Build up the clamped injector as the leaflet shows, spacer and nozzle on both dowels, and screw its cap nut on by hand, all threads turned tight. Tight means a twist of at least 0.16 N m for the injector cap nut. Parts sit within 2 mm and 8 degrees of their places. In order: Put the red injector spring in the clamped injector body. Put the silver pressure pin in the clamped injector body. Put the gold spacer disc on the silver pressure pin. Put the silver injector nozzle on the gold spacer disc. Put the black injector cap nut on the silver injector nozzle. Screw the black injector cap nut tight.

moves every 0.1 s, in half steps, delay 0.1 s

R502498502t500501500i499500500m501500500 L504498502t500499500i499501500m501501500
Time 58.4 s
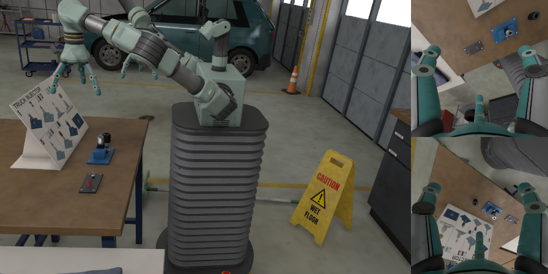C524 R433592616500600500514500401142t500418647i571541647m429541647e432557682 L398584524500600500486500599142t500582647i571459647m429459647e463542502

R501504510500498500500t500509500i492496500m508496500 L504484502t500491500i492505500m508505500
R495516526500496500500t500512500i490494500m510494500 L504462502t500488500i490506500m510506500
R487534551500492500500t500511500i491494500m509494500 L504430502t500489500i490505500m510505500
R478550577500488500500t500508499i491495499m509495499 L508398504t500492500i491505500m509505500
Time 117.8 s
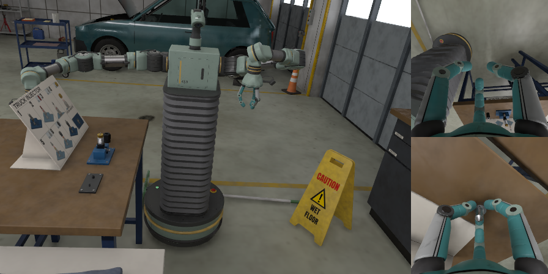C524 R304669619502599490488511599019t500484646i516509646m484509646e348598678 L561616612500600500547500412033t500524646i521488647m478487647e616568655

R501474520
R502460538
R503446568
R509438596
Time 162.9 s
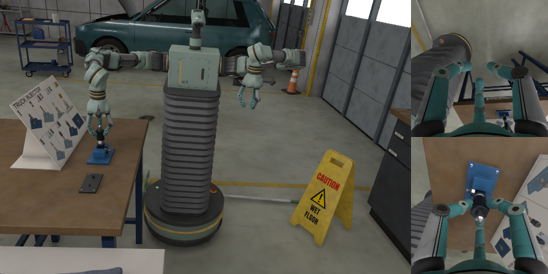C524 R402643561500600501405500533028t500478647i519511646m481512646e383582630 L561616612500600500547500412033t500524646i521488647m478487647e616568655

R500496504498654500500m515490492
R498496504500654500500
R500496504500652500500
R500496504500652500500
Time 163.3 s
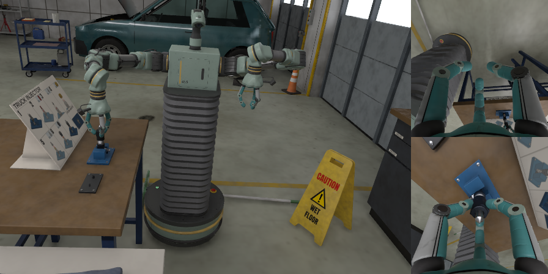C524 R402643561500600500458500591027t500479647i519511646m481512646e383584630 L561616612500600500547500412033t500524646i521488647m478487647e616568655

R500496504500654500500
R500496504500654500500
R500496504500654500500
R500496504500654500500
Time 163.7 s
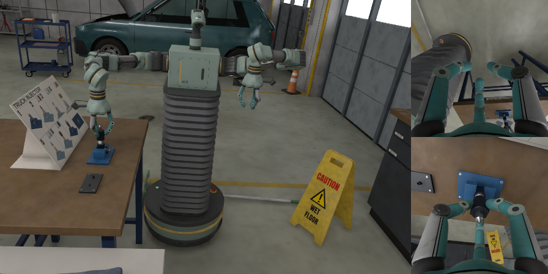C524 R402643561500600500537500593027t500479647i519511646m481512646e382586630 L561616612500600500547500412033t500524646i521488647m478487647e616568655

R500496502500652500500
R500496504500652500500
R500496502500652500500e511524487
R500496502500654500500
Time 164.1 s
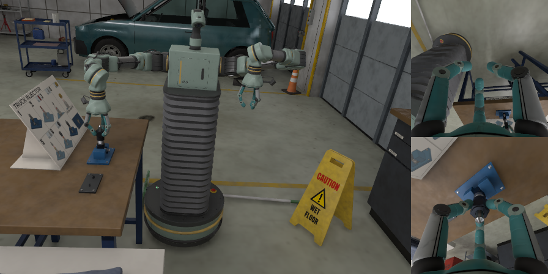C524 R402643561500600500593500538027t500479647i519511646m481512646e382588630 L561616612500600500547500412033t500524646i521488647m478487647e616568655

R500496502500654500500
R500496502500654500500
R500496502500654500500
R500496502500654500500
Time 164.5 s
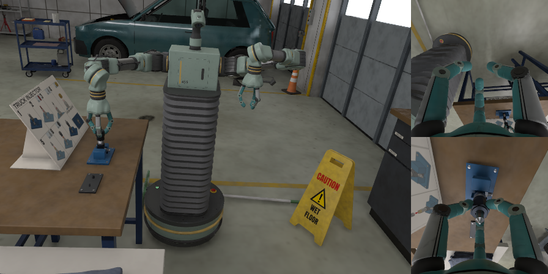C524 R402643561500600500591500459027t500479647i519511646m482512646e382592629 L561616612500600500547500412033t500524646i521488647m478487647e616568655

R500496502500652500500t500513494m514488492
R500496502500646500500
R500496502500608500500
hold
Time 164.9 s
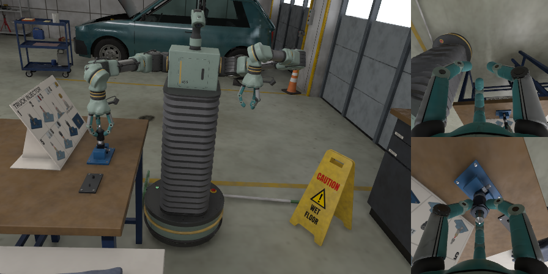C524 R402643561500600500542500409027t500479647i519511646m481511646e383595629 L561616612500600500547500412033t500524646i521488647m478487647e616568655

R500494504500528500500
hold
hold
hold
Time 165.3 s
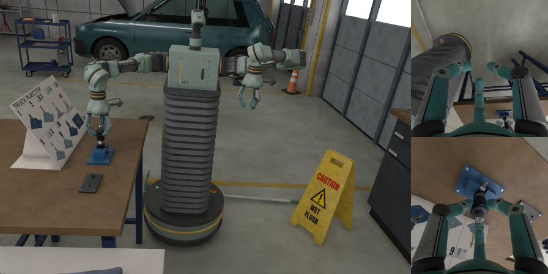C524 R402643561500600501506501400027t500478647i519511646m481511646e383595629 L561616612500600500547500412033t500524646i521488647m478487647e616568655

R498496504498498500500t500510496i488494495m511492495
R498496502498494500500t500504499i496498499m504497499
R498496502500484500500t500499500i501500500m499500500
R500498502500470500500t500498500i502501500m498501500
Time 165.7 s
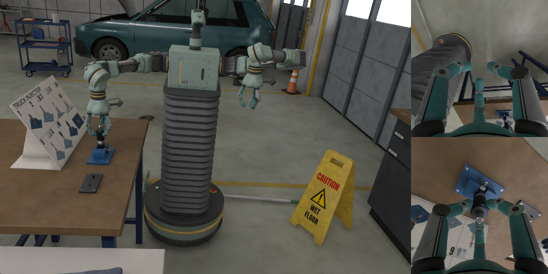C524 R402643561500600500507500400028t500478647i519511646m481511646e383596629 L561616612500600500547500412033t500524646i521488647m478487647e616568655

R500498502500434500500t500497499i503501499m497502499
R500498504500396500500t500496500i503501500m496502500
R500498504500366500500t500495500i504502500m496502500
R500498504500350500500
